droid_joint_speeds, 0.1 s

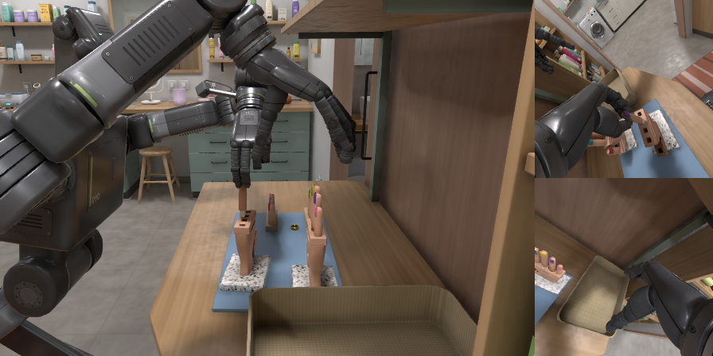R joints 126 56 -76 90 -96 95 -146, 534 -296 343, 1 -1 -100, 100 -1 1, 96, tips 15 -12 123, 21 106 124, 4 106 125, -13 107 122, -28 104 102. L joints 110 14 -74 90 107 -73 -10, 432 -71 231, 0 -1 -100, -1 100 -1, 7, tips 16 -35 124, 23 -58 125, 7 -56 125, -10 -43 57, -22 -42 51. Torso joints 185. Camera 513 -839 475, -4 95 -30, 100 4 -1

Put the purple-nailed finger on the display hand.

[0.00, 0.00, 0.00, 0.00, 0.00, 0.00, 0.00, 0.00, 0.000, 0.000, 0.000, 0.000, 0.000, 0.000, 0.000, 0.000, 0.000, 0.000, 0.000, 0.000, 0.000, 0.000, 0.000, -0.11, 0.14, 0.04, 0.21, -0.10, 0.16, -0.08, 1.00, 0.000, 0.000, 0.000, 0.000, 0.000, 0.000, 0.000, 0.000, 0.000, 0.000, 0.000, 0.000, 0.000, 0.000, 0.000, 0.000]
